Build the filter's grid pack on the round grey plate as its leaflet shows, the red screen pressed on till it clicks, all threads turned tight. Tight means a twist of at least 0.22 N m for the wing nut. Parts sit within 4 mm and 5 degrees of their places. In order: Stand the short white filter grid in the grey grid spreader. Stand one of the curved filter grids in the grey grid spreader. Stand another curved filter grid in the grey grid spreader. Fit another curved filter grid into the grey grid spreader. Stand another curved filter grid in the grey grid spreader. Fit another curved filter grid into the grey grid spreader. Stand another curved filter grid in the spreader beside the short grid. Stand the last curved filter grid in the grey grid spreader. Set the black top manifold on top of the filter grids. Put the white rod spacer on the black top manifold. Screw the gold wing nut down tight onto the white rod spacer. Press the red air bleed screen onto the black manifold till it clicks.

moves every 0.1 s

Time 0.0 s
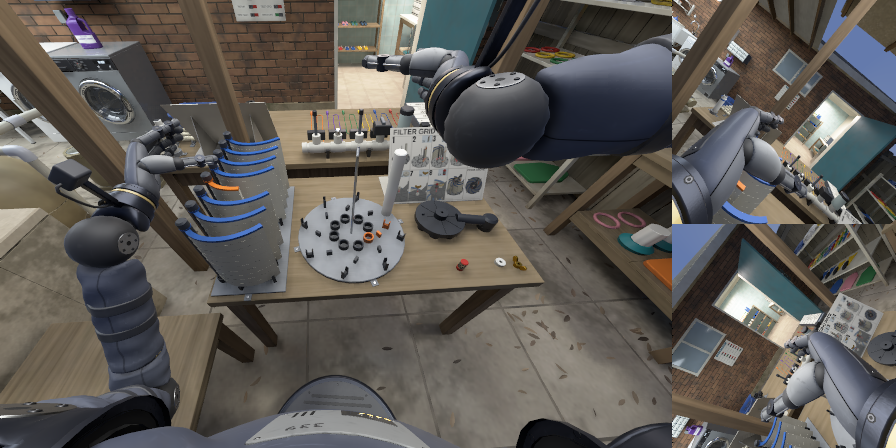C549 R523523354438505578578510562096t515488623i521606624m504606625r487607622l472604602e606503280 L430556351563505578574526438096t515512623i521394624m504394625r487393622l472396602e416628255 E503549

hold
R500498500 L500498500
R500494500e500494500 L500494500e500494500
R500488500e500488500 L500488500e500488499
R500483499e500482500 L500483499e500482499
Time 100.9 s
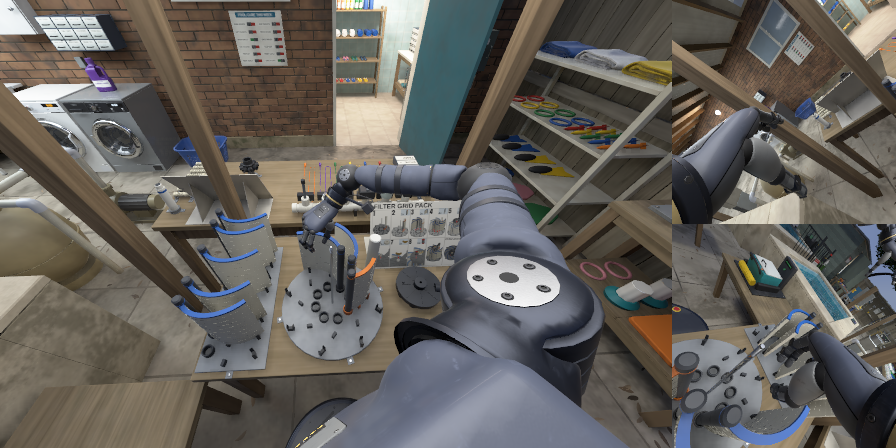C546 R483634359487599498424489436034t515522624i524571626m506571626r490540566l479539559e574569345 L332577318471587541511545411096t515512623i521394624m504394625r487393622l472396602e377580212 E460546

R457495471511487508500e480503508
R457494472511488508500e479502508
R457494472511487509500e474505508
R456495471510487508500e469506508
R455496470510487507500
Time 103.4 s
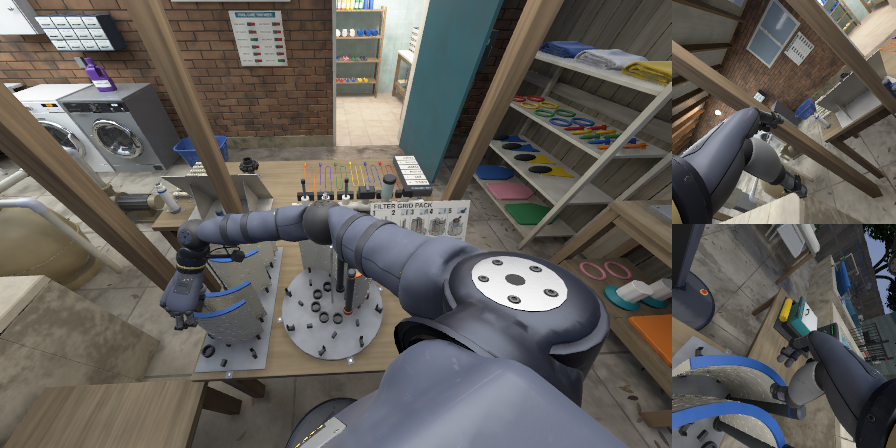C546 R407647312474597501494499400032t515523624i524570626m506570626r490540566l479539559e494584333 L332577318471587541511545411096t515512623i521394624m504394625r487393622l472396602e377580212 E460546

R500519499t500505500i500494500m500494500e497505495
R500517500t500506500i500494500m500494500
R500514500t500506500i500494500m500494500
R501511500t500505500i500494500m500494500
R500507500t500506500i500494500m500494500
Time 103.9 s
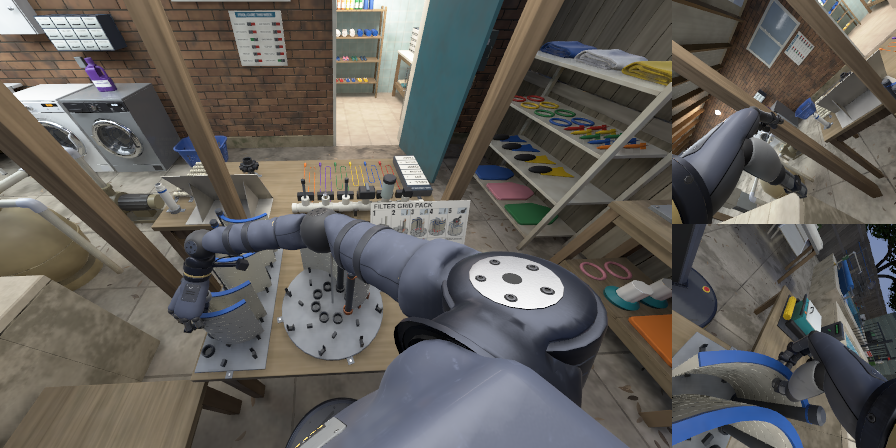C546 R408655312474597502495500400015t515530625i524561626m506561626r490540566l479539559e493587330 L332577318471587541511545411096t515512623i521394624m504394625r487393622l472396602e377580212 E460546

R500503500t500506500i500494500m500494500
R500501500t500506500i500497500m500494500
Rt501512496i498493497m500495497
Rt504535483i496482492m499485490r500501498l500501498
Rt508551465i494473485m498476482r500500497l501500497
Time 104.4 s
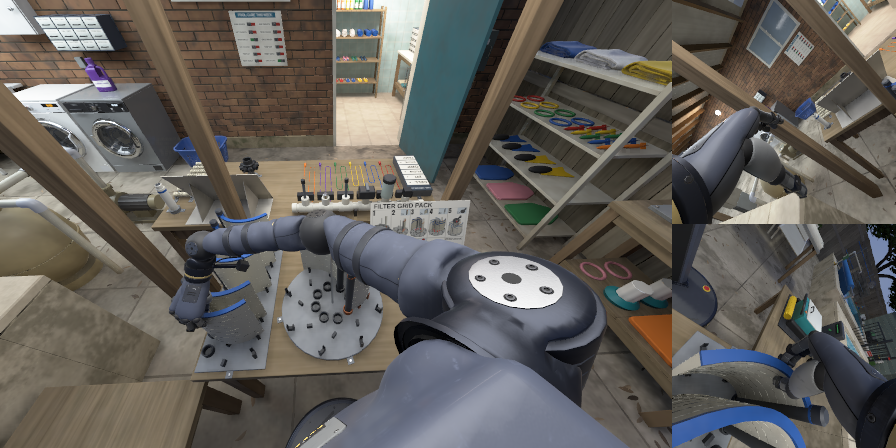C546 R407656312474597502494500400005t516535625i525556626m508555625r490541565l478539558e492587330 L332577318471587541511545411096t515512623i521394624m504394625r487393622l472396602e377580212 E460546

Rt509554459i493469482m497473481r500500497l501501497
Rt509554459i492469482m496472481r500500497l501501498
R501500499i492468482r500500497l501500498
Rr500500497l500500498
hold
Rr500501497l500500498
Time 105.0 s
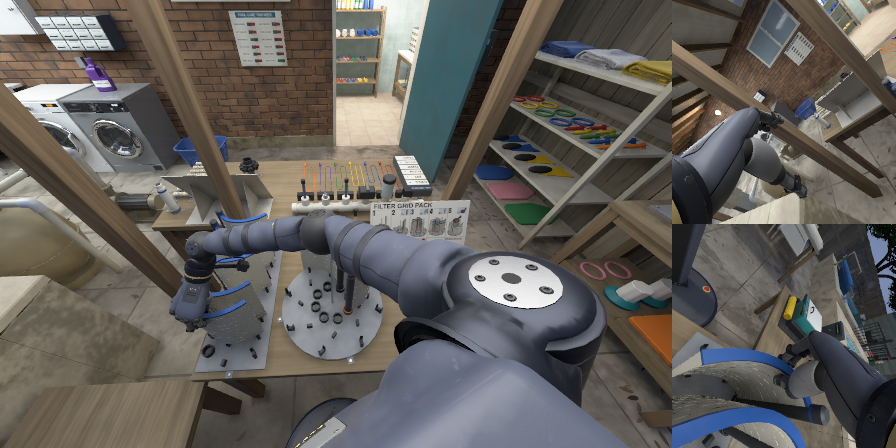C546 R408656312474597501494500400004t516536624i525556626m506555625r490540559l479540554e492587330 L332577318471587541511545411096t515512623i521394624m504394625r487393622l472396602e377580212 E460546

hold
Rr500501498l500501498
hold
Rr499501498
R500495500
R500487500r499501499l500501499
R500476500
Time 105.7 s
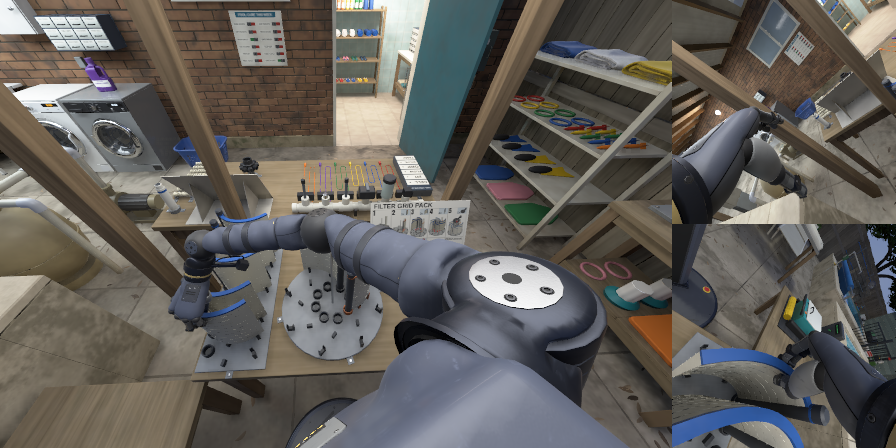C546 R408654312475597501495500400004t516536624i525556626m506555625r490542556l478541551e493586331 L332577318471587541511545411096t515512623i521394624m504394625r487393622l472396602e377580212 E460546

R500465500
R500456500e505478514
R501451499e504474514
R501449499e504474512
R500448499e502474510
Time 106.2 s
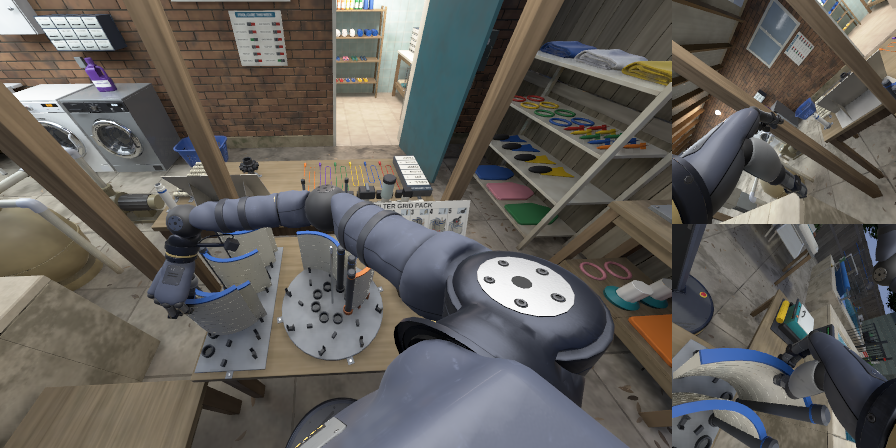C546 R408634312474597502495500400004t516536624i525556626m506555625r489542556l478542551e496575337 L332577318471587541511545411096t515512623i521394624m504394625r487393622l472396602e377580212 E460546

R500448500e501474508
R500448500e502473507
R500448499
R501448499
R500449500
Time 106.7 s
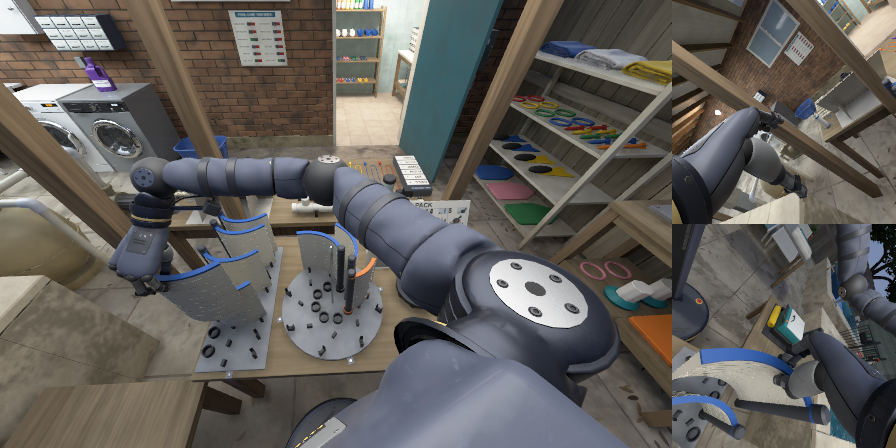C546 R408604311474597502494500400004t516536624i525556626m506555625r489542556l478542551e496562341 L332577318471587541511545411096t515512623i521394624m504394625r487393622l472396602e377580212 E460546

R500453500e498476500
R500460500e498477500
R501470499
R501483500
R500492500
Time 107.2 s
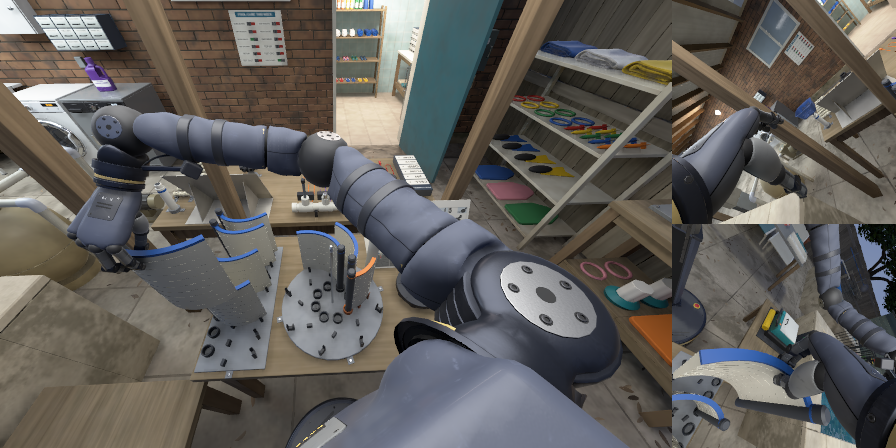C546 R408585311474597502495500400004t516536624i525556626m506555625r489542556l478542551e495551341 L332576318471587541511545411096t515512623i521394624m504394625r487393622l472396602e377579212 E460546

hold
hold
hold
R503499502500504500500
R507499505500508500500
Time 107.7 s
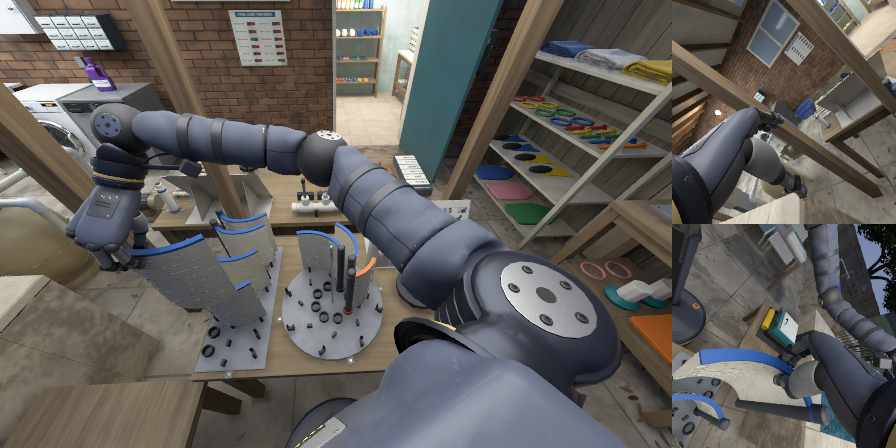C546 R408585312474597502492500400004t516536624i525556626m506555625r489542556l478542551e495551341 L332576318471587541511545411096t515512623i521394624m504394625r487393622l472396602e377580212 E460546

R511498509500513501500
R514498512500517501500t509553460i491468481r500501500
R516498513500518500500
R516498513500519500500e529494513
R514498512500519500500e529493511
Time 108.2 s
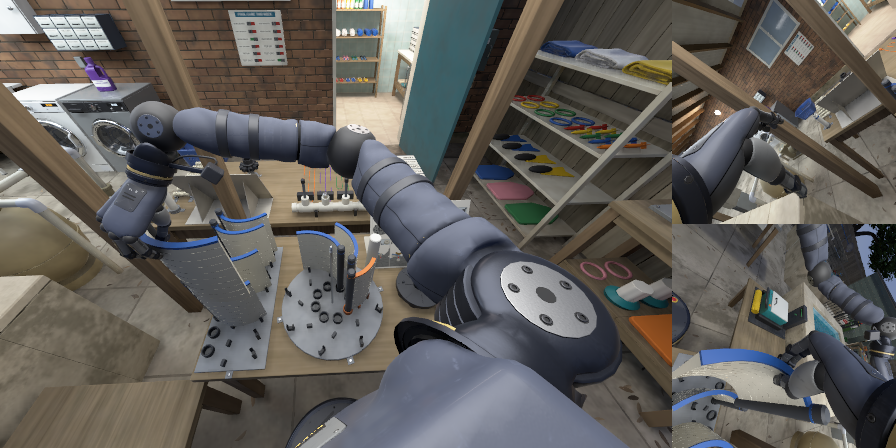C546 R415585318476597510463500407004t516536624i525556626m506555625r490543556l478542551e509552348 L332577318471587541511545411096t515512623i521394624m504394625r487393622l472396602e377580212 E460546

R514498512500519500500e526493509
R515499512500519500500e527495508
R514496513500519500500e525490506
R515498513499519500500e524491505
R515497513499519500500
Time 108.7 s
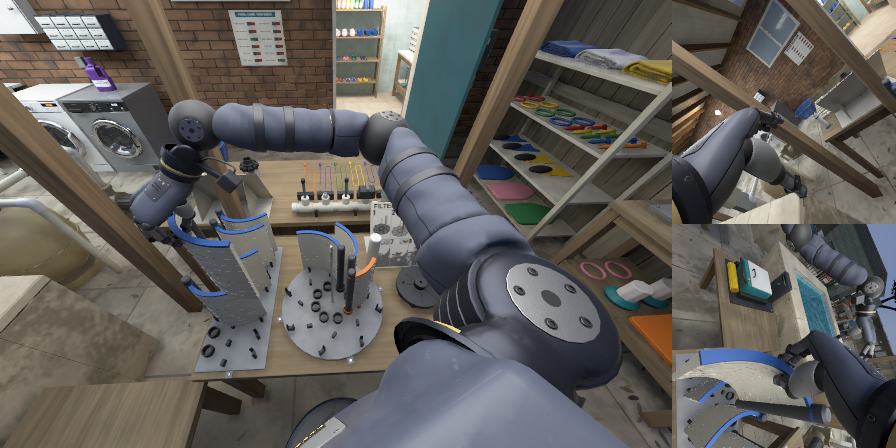C546 R423584325480597517433499426004t516536624i525556626m506555625r490543556l478542551e523547352 L332577318471587541511545411096t515512623i521394624m504394625r487393622l472396602e377580212 E460546

R514497512500519500500
R514499512500519500500
R514498512500519500500
R514498513500519500500
R515498513500519499500
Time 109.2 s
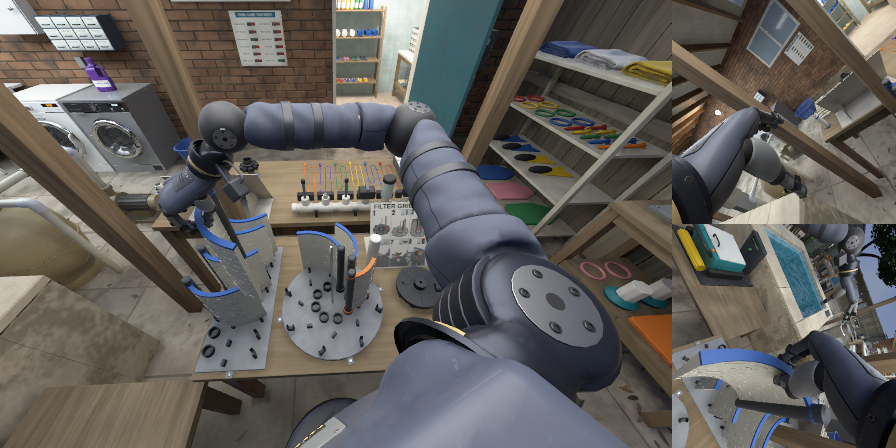C546 R430584333487597522411499454004t516536624i525556626m506555625r490543556l478542551e534544353 L332577318471587541511545411096t515512623i521394624m504394625r487393622l472396602e377580212 E460546

R515498513500519499500
R514497513500519500500e513491499
R514498513500519500500e513491499
R514498512500519500500
R514498512500519500500
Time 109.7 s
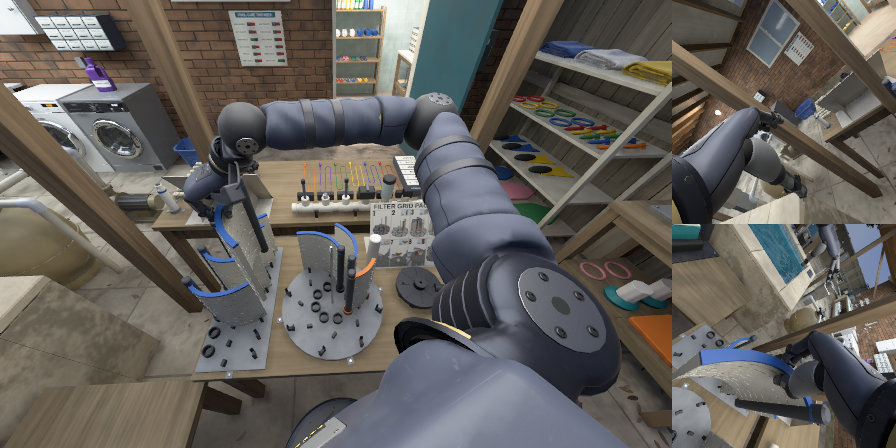C546 R438583340496597525401499488004t516536624i525556626m506555625r490543556l478542551e541540353 L332577318471587541511545411096t515512623i521394624m504394625r487393622l472396602e377580212 E460546

R514498513500519500500i491467480m497472481
R514498513500519500500
R514498513500519500500
R514498513500519500500
R514498513500519499500
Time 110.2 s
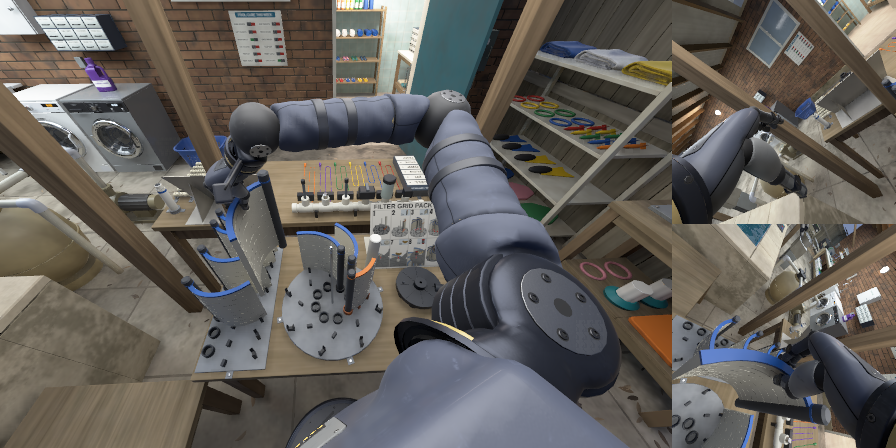C546 R446583347504597524403498523004t516536624i524556626m507555625r490543556l478542551e546539353 L332577318471587541511545411096t515512623i521394624m504394625r487393622l472396602e377580212 E460546

R514498513500519499500e503494499
R514498513500519500500e504495499
R514497513500519500500e503495499
R514498514500519500500
R514498514500519500500
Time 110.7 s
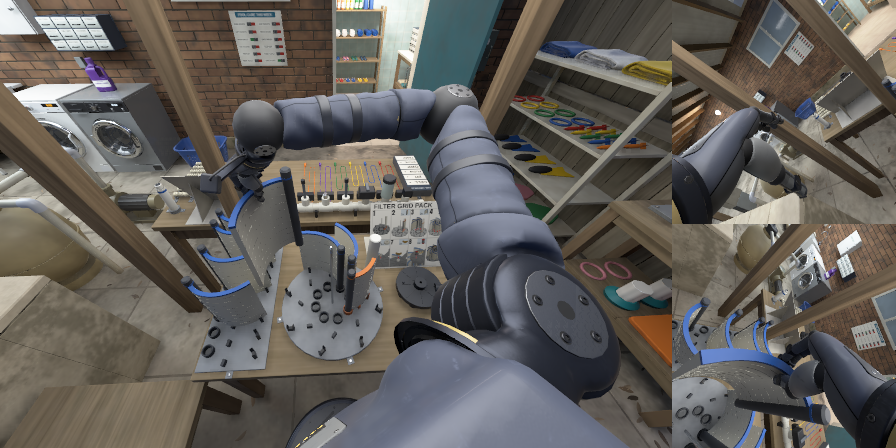C546 R454582355512597521417498556004t516536624i524556626m507555625r490543556l478542551e547537352 L332577318471587541511545411096t515512623i521394624m504394625r487393622l472396602e377580212 E460546

R514498514500519500500
R514497513500519500500
R514498513500519499500
R514498513500518499500
R514498514500518500500
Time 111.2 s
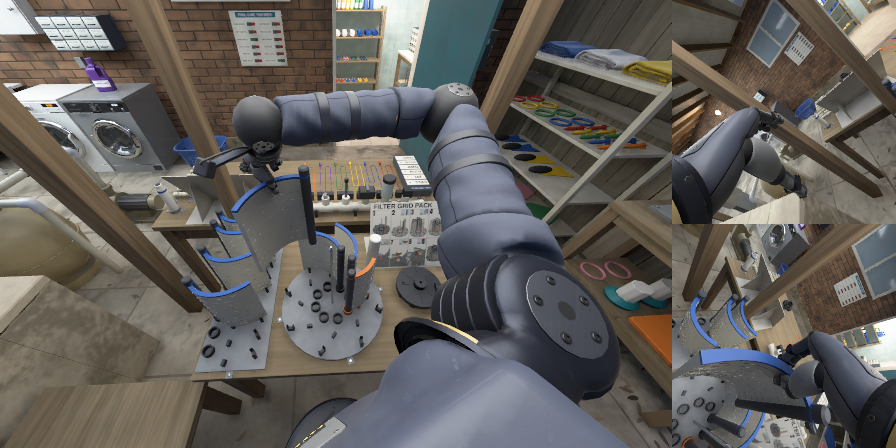C546 R462581362518597515442498581004t516536624i524556626m507555625r490543556l478542551e547537352 L332577318471587541511545411096t515512623i521394624m504394625r487393622l472396602e377580212 E460546

R514499514500519500500e498495499
R514502514500519500500
R514507513500519500500
R513524511500516500500
R510540509500513500500
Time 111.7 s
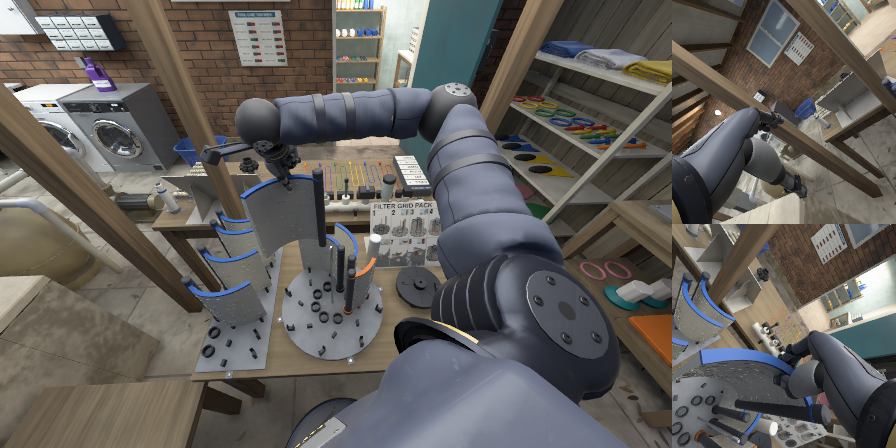C546 R469584368521597509470498595004t516536624i524556626m507555625r490543556l478542551e546538352 L332577318471587541511545411096t515512623i521394624m504394625r487393622l472396602e377580212 E460546

R506551506500508500500
R502554503e496521503
R500555500e493519502
R499554499
R499554498
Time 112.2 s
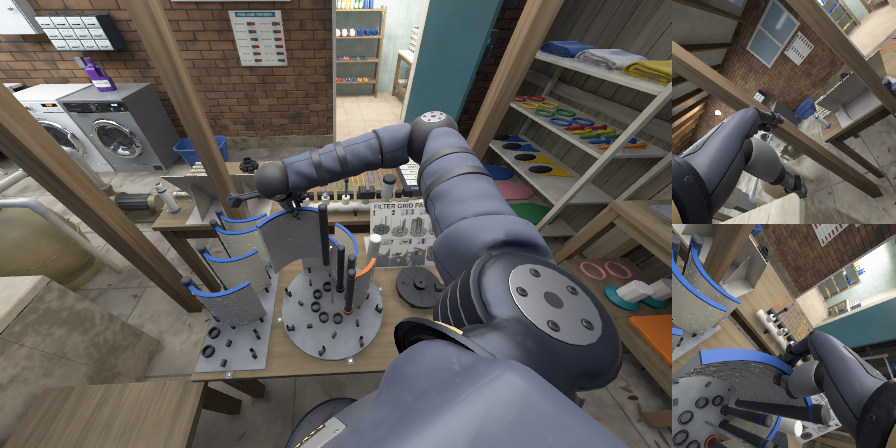C546 R471615371522597507479498598004t516536624i524556626m507555625r490543556l478542551e544550354 L332577318471587541511545411096t515512623i521394624m504394625r487393622l472396602e377580212 E460546

R500554499
R501553500e489524499
R500550500500500500500e490520499
R500540500
R500528499
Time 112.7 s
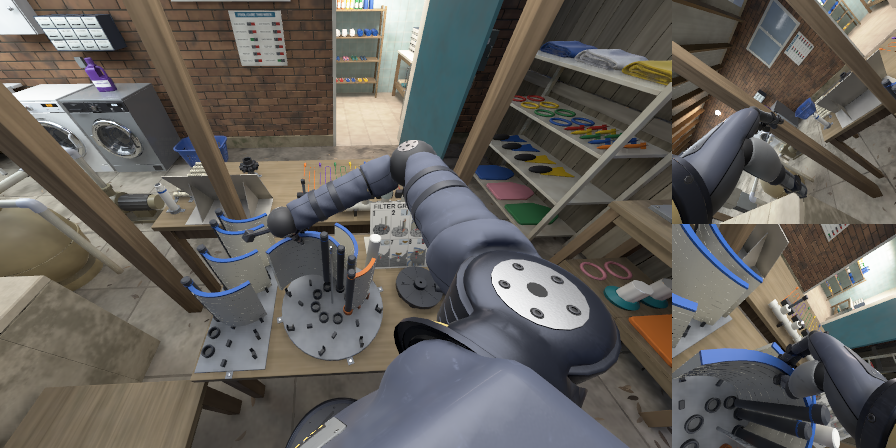C546 R471642370523597507479498598004t516536624i524556626m507555625r490543556l478542551e539562353 L332577318471587541511545411096t515512623i521394624m504394625r487393622l472396602e377580212 E460546

R500513499
hold
R500499500
hold
hold
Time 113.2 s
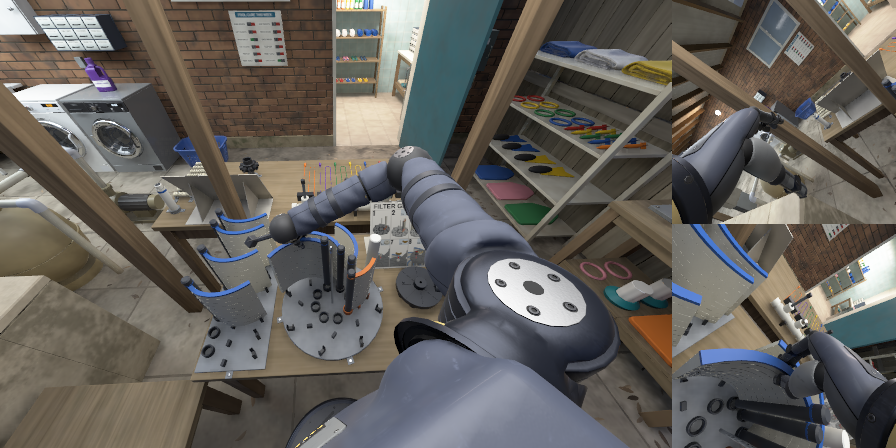C546 R471646371522597507479498598004t516536624i524556626m507555625r490543556l478542551e538564353 L332577318471587541511545411096t515512623i521394624m504394625r487393622l472396602e377580212 E460546

hold
hold
R502504499
R503510498500501501500
R502514498
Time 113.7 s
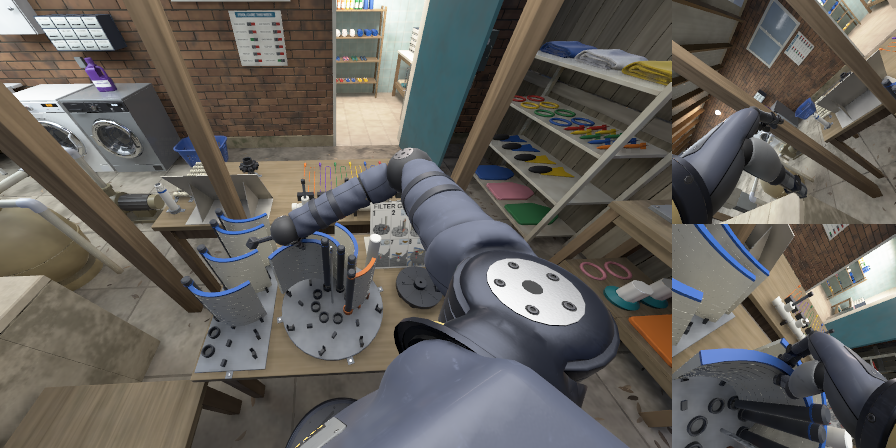C546 R471648370522597507479498598004t516536624i524556626m507555625r490543556l478542551e538566353 L332577318471587541511545411096t515512623i521394624m504394625r487393622l472396602e377580212 E460546

R501515499
R500515499
R500513500
R500507500
hold
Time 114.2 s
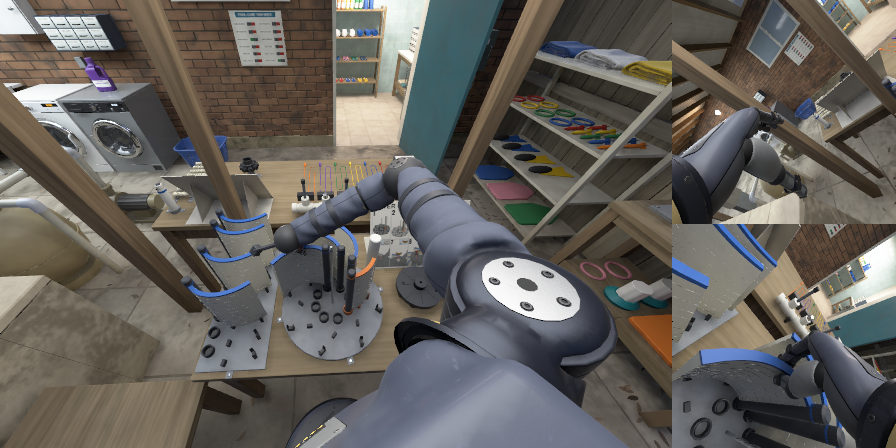C546 R471655370522597507480498598004t516536624i524556626m507555625r490543556l478542551e537570352 L332577318471587541511545411096t515512623i521394624m504394625r487393622l472396602e377580212 E460546

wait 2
R500500500t506544474i493474486m498479487
Rt502517494i498490496m499492496
Rt500499500i500501500m500501500
Rt500498500i499502500m500502500
Rt500498500i499503500m500503500
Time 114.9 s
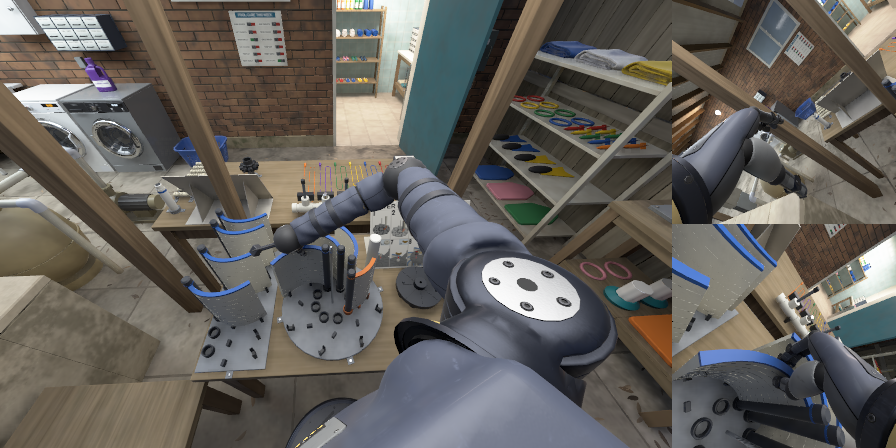C546 R471655370522597507480498598008t516534625i525557626m506557626r490543556l478542551e537570352 L332577318471587541511545411096t515512623i521394624m504394625r487393622l472396602e377580212 E460546

Rt500497500i500504500m500504500
Rt500490499i500511499m500511499r500498503l501498502
Rt500489500i500512500m500512500r500497504l500499503
Rt499492500i499509500r500498506l501498506
Rl500499504
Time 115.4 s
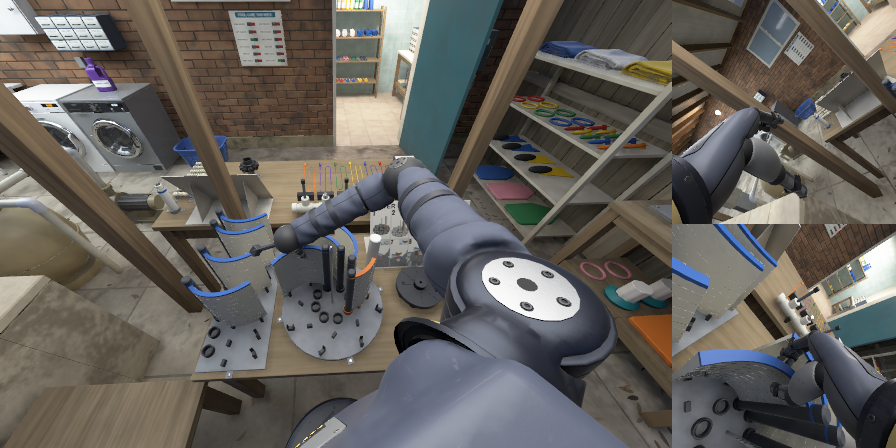C546 R471655370522597507480498598033t515522624i524571626m506570625r490540560l478540554e537570352 L332577318471587541511545411096t515512623i521394624m504394625r487393622l472396602e377580212 E460546

Rl500500502
Rm500501500r500500502l500500502
Rt500501500r500500502 Lr500502500
Rr500500502 Li501500500m501500500r500520501l501508504
Rr500500502l501500501 Li502500500r501551487l503537506
Rl501500501 Li502500500m502500500r502562457l507561486
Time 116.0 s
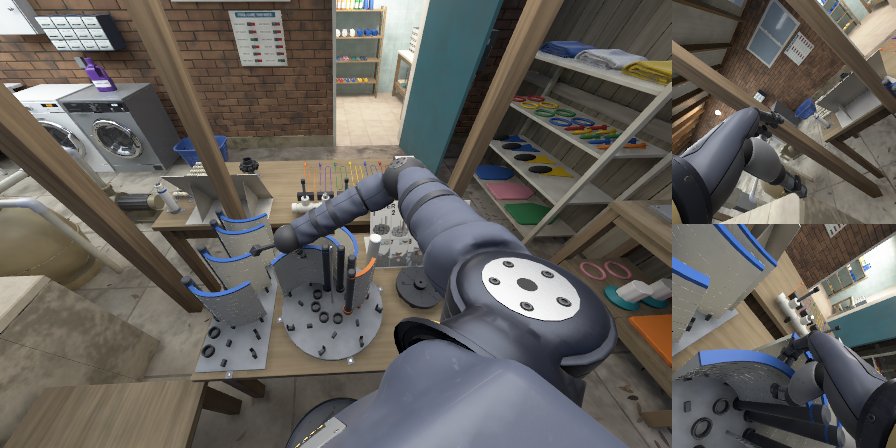C546 R471655370522597507480498598034t515522625i523572626m506571625r490540565l478539558e537570352 L332577318471587541511545411096t515512623i522395624m505394625r488419621l473409608e377580212 E460546

Lr502541448l506553460
Lr502514463l504526456
Lr501501487l500503474
Ll500500492
R500498500e498495501 L501501500t500496501i500507501m500504500r500500496l500499495
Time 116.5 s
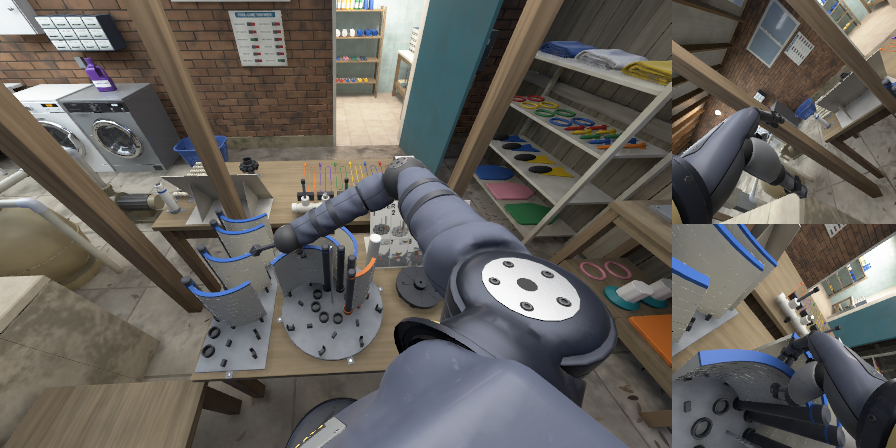C546 R471655370522597507480498598034t515522624i523572626m506571625r490540566l479539559e537570352 L332577318471587541511545411096t515512623i523394624m506394625r490460570l478461564e377580212 E460546

R500490500 L508505501t500488501i500515501m500512500
R500480500 L516511501500501500500i501514501m500512500
R502468502 L526519502t500487500i501511500m500512500
R505460507502500501500 L534525504500501500500t500488500i500511500m500512500
R513467521506500504500 L540529505499502500500t500487500i500511500m500512500
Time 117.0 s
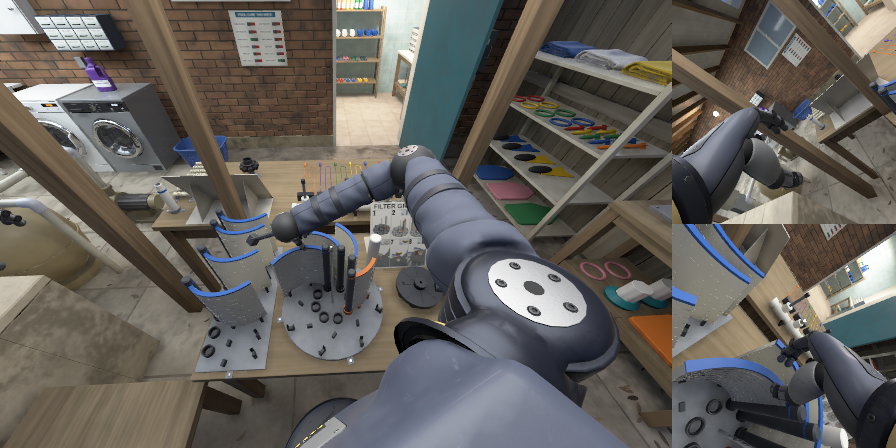C546 R472643372521597508480496598034t515522624i523572626m506571625r490540566l479539559e541563353 L342585319472587541510545411067t515495624i524414626m506411625r490460566l478461560e379586209 E460546

R520480535510500506500e530489499 L542530505498502499500t500487500i500511500m500512500
R525489543512501507500e532494497 L543531505497502499500t500489500i500510500m500512500
R526492545513501508500e531496496 L542531506497502498500t500491500i500506500m500507500
R528494543512500507500e530498495 L541531505496502497500t500498500i500504500m500505500
R528493542512500507500e531501493 L541530505494501496500t500498500m500503500
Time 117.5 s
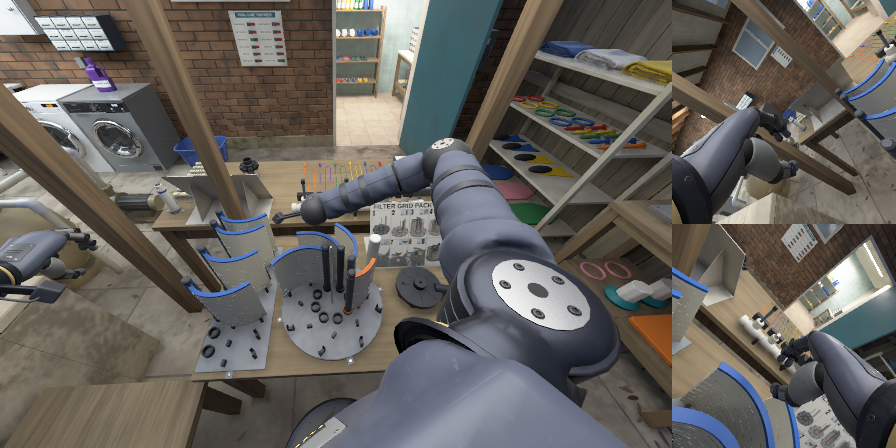C546 R484635394509596528482474595034t515522624i523572626m506572625r490540566l479539559e557559352 L364601322475589537508540409038t515480624i524428626m506426625r490460566l478461560e384596207 E460546

R529492541511500507500e529501492 L541530505493501496500t500496499i500504499m500503499
R532493541509500507500e526498492 L541530506493502496500t501480495i499511497m500510497r500499498l501500498
R533493540508501506500 L541531506491502495500t500495499i500502499m500503499r500499500l501500500
R534493539507501506500 L541530506490502494500t500504501i500496501m500498501r500500501
R535493537506500506500 L540530506489502493500
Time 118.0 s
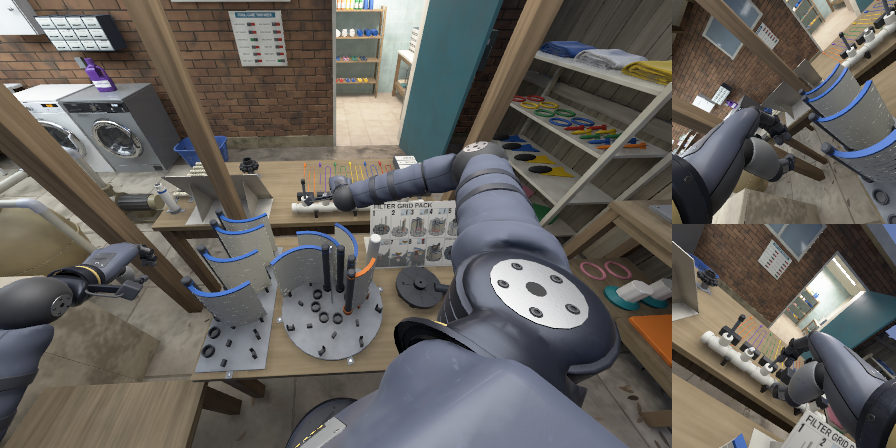C546 R500631417498590543487457589034t515522624i523572626m506572625r490540566l479539559e571560348 L387618325484596524508525404025t515472623i524432625m506432624r490460566l479461559e390603214 E460546

R537493536505500505500 L540531506489502492500
R538492535504501505500e515497493 L540531507488501492500
R540493534503501504500 L538533506488501493500
R541493533502500504500 L529536505490501494500
R541493531501500503500 L520539503493501496500
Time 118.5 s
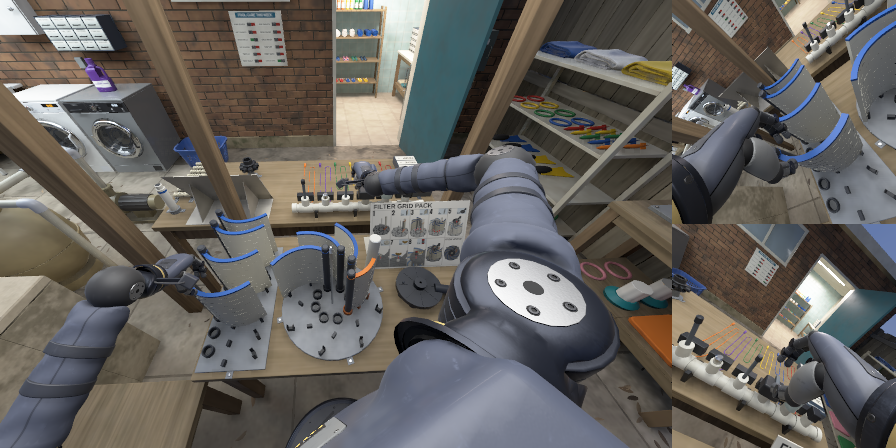C546 R521628436491587549492451587034t515522624i523572626m506572625r490540566l479539559e580559343 L407637327498600504508504400033t515477624i524429625m506429625r490460566l479461560e398608224 E460546

R540492529500501503500 L511532501496501498500
R537492526499501503500 L504523500
R529494520499500502500 L500512500
R519496514500500502500
R509498507
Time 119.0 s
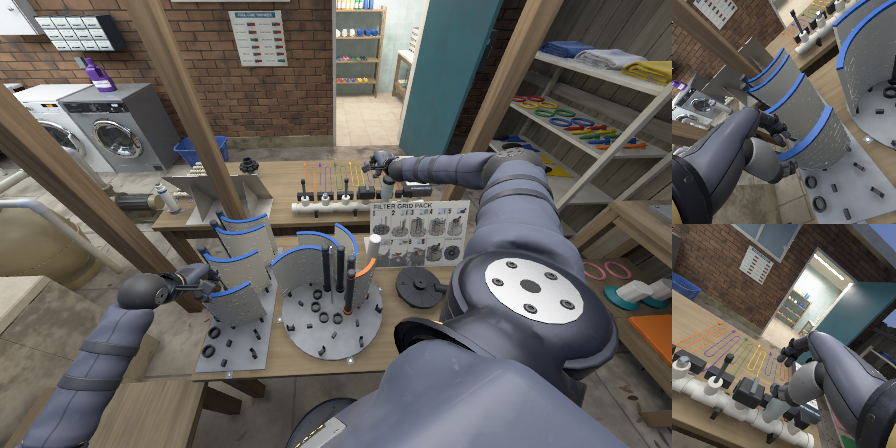C546 R538625448487587548494451587034t515522624i523572626m506572625r490540566l479539559e582560342 L410647328500600500507500400033t515477624i524429625m506429625r490460566l479461560e401611225 E460546

R503499502
hold
hold
hold
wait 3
R499500500
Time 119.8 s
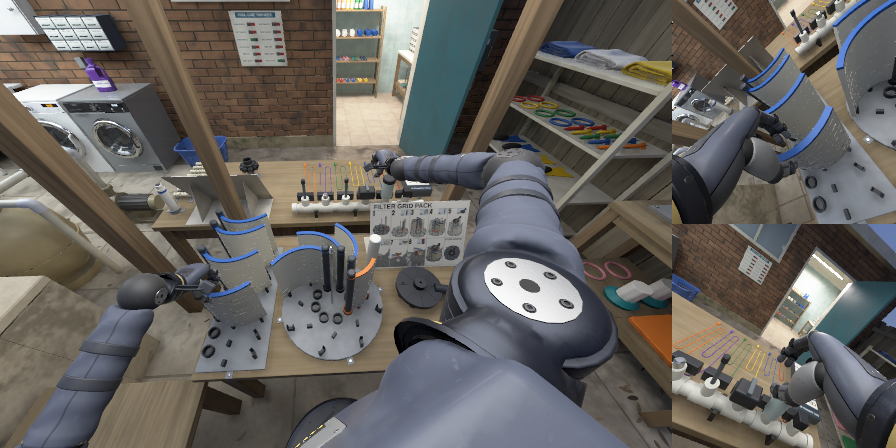C546 R539624449487587548495451587034t515522624i523572626m506572625r490540566l479539559e582560342 L410647328500600500507500400033t515477624i524429625m506429625r490460566l479461560e401611225 E460546

hold
hold
hold
L499507499t500495500i500505500m500505500
L499514499500500499500
L500518499i500505500m500505500
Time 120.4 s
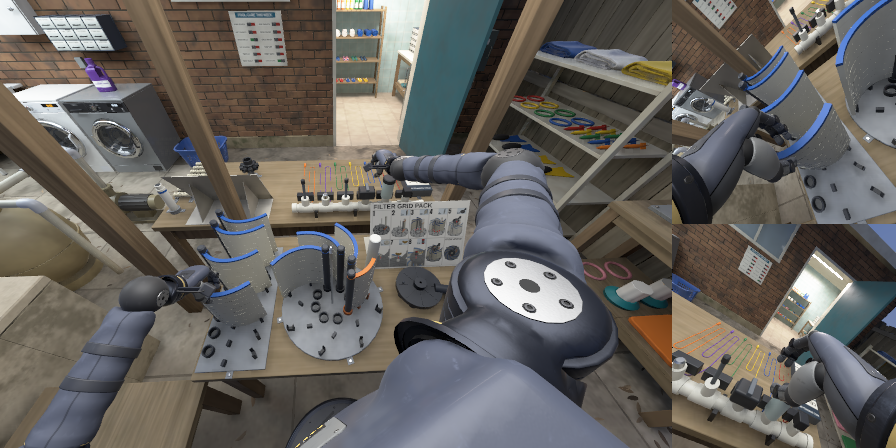C546 R539625449487587548495451587034t515522624i523572626m506572625r490540566l479539559e582560342 L410650327500600500507500400026t515474624i524433625m506433625r490460566l479461560e402612224 E460546

L500516500t500497500i500505500m500505500
L500514500t500497500i500505500m500505500
L500511500t500497500i500505500m500505500
L500507499t500497500i500506500m500505500
L500503500t499497500i500506500m500505500
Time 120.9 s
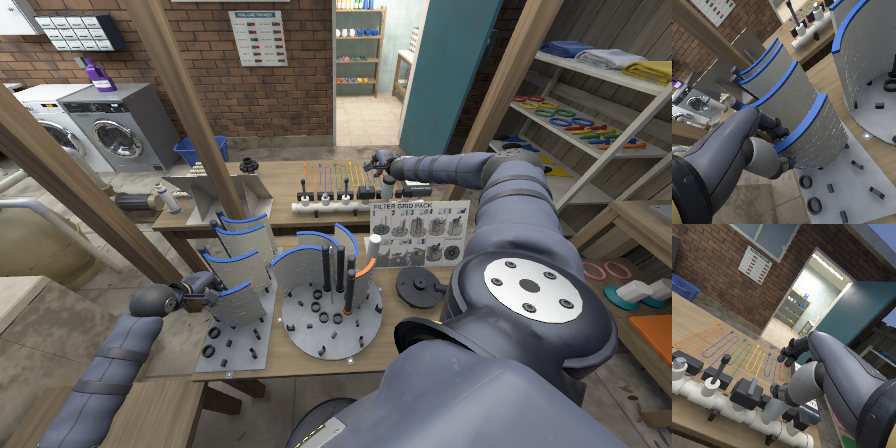C546 R539625449487587548495451587034t515522625i523572626m506572625r490540566l479539559e582560342 L410657327501600500507500400015t516470624i524440626m506440625r490460566l479461560e404614223 E460546

L500501500t499496500i500506500m500505500
Lt500496500i500506500m500505500
Lt500501500i500501499m500505500
Lt501488496i498507497m500505497r500500499
Lt504465484i496517492m499514491r500500497l500500498
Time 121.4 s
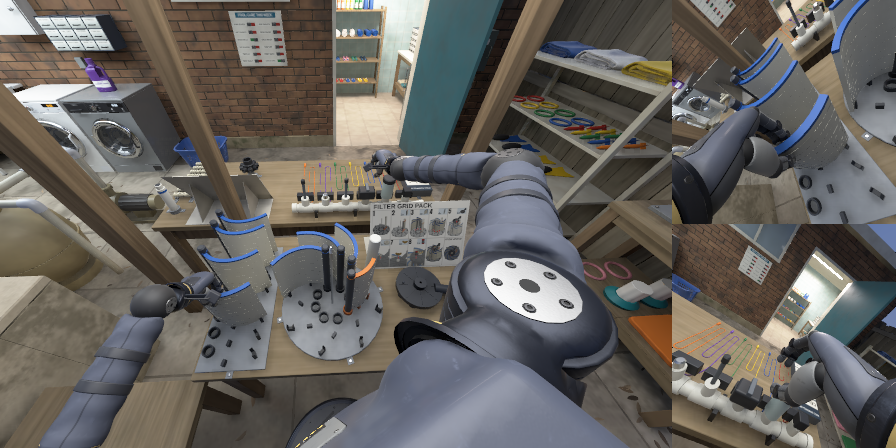C546 R539625449487587548495451587034t515522624i523572626m506572625r490540566l479539559e582560342 L410657327501600500507500400009t515470625i524445626m506445626r490460566l479461560e404614224 E460546

Lt508449467i494526486m498523484
Lt509447462i493529483m498526482r500500497l500500497
Lt510447462i492530483r500500497
L500494499m498527481r500500497l501499498
L500486499i492530482r500500497l501499498
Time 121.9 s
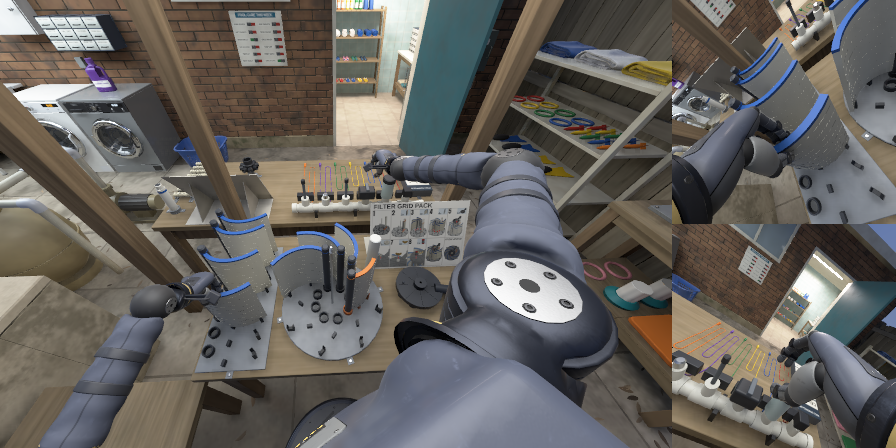C546 R539625449487587548495451587034t515522625i523572626m506572625r490540566l479539559e582560342 L410657327501600500507500400005t515466624i524446626m506446625r490460561l479460556e404614223 E460546

L500475500r500500497l500499498
L500466500
L500457500m498526482r500499497l500500498
L500450500
L500448500l500499498
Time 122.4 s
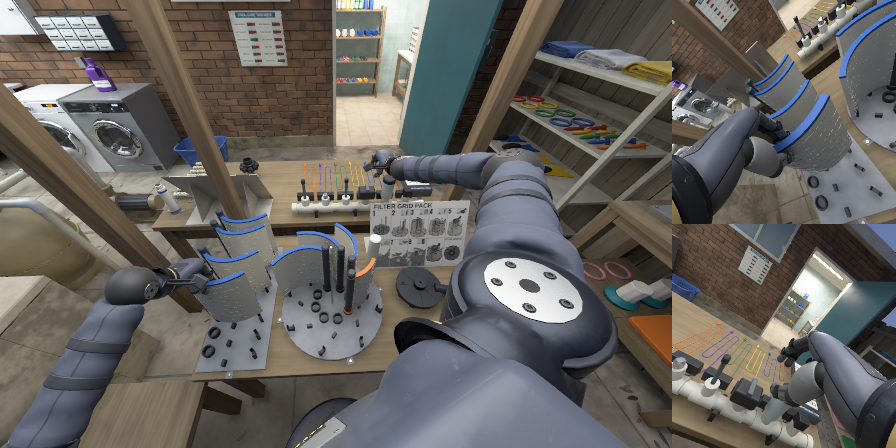C546 R539625449487587548495451587034t515522624i523572626m506572625r490540566l479539559e582560342 L410641327501600500507500400005t515466623i524446626m506446625r491460558l479459553e399609226 E460546

L500448500
L500448500m498527481r499499499l500499498
L500447500e488477516
Re499497501 L500447500
L499447500r500498499
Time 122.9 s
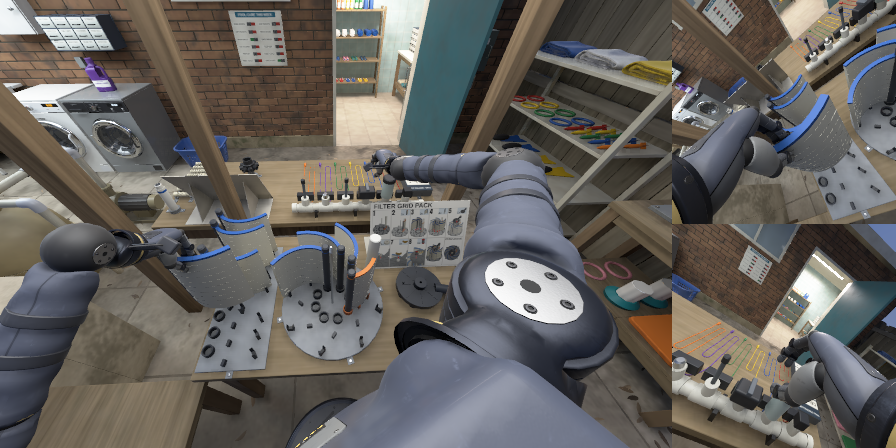C546 R539624449487587548495451587034t515522624i523572626m506572625r490540566l479539559e582559342 L410609327500600500507500400005t515465623i524446626m506446625r490458556l478458551e394597234 E460546

L500450500
L500452500
L500459500
L500470500
L500483499
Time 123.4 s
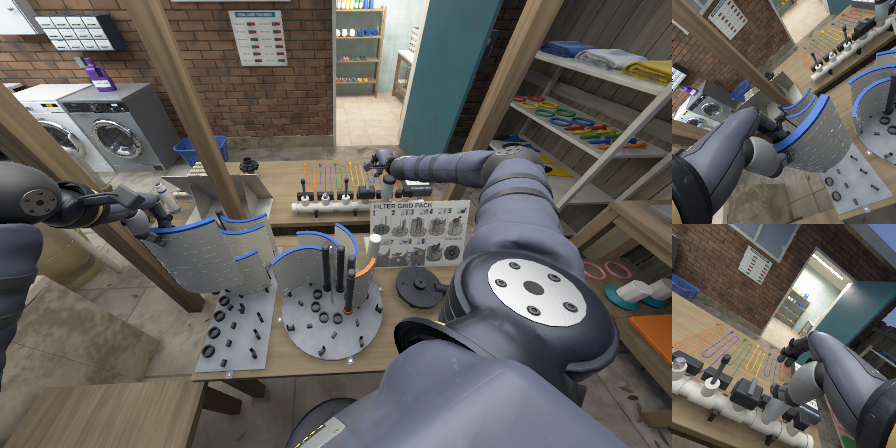C546 R539624449487587548495451587034t515522624i523572626m506572625r490540566l479539559e582559342 L410587327501600500507500400005t515465623i524446626m506446625r490457555l478458550e391586242 E460546

L500493499
hold
L500499500
hold
hold
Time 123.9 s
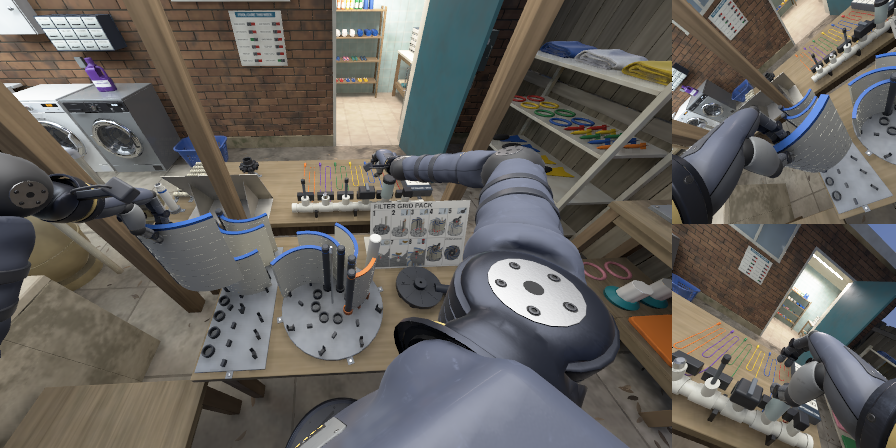C546 R539624449487587548495451587034t515522625i523572626m506572625r490540566l479539559e582559342 L410585327501600500507500400005t515465623i524446626m506446625r490457555l478458550e391585242 E460546

L511499498500501500500
L523498497500503500500
L537497495501506500500
L547497494501507500500
L554497494501508500500e504492510
